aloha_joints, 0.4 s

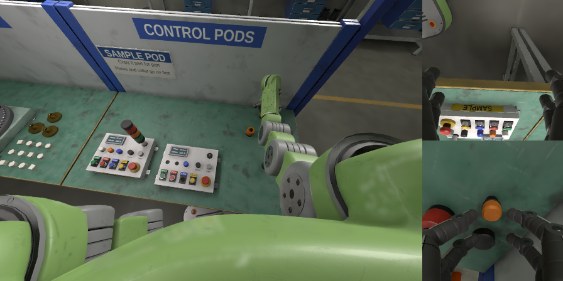R joints 21 44 -1 51 136 104 114, 619 -461 49, 5 -23 -97, 98 21 0, 34, tips 18 -25 147, 18 25 147, -18 26 147, -18 -25 147. L joints 91 -12 56 70 96 -165 -113, 151 575 125, 31 -9 -95, 28 96 0, 126, tips 18 74 147, 18 -74 147, -18 -74 147, -18 74 147. Torso joints 746. Base. Head -10 62. Camera 97 -11 773, 46 -8 -88, -18 -98 0
[1.594, -0.215, 0.980, 1.225, 1.669, -2.874, -1.977, 1.00, 0.018, 0.074, 0.147, 0.018, -0.074, 0.147, -0.018, -0.074, 0.147, -0.018, 0.074, 0.147, 0.373, 0.762, -0.021, 0.895, 2.372, 1.815, 1.992, 0.27, 0.018, -0.025, 0.147, 0.018, 0.025, 0.147, -0.018, 0.026, 0.147, -0.018, -0.025, 0.147, 0.746, 0.000, 0.000, 0.000, -0.176, 1.082]

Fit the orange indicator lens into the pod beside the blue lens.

[1.594, -0.216, 0.981, 1.225, 1.669, -2.874, -1.977, 1.00, 0.018, 0.074, 0.147, 0.018, -0.074, 0.147, -0.018, -0.074, 0.147, -0.018, 0.074, 0.147, 0.377, 0.773, -0.039, 0.871, 2.394, 1.768, 2.016, 0.28, 0.018, -0.025, 0.147, 0.018, 0.025, 0.147, -0.018, 0.025, 0.147, -0.018, -0.025, 0.147, 0.746, 0.000, 0.000, 0.000, -0.175, 1.082]
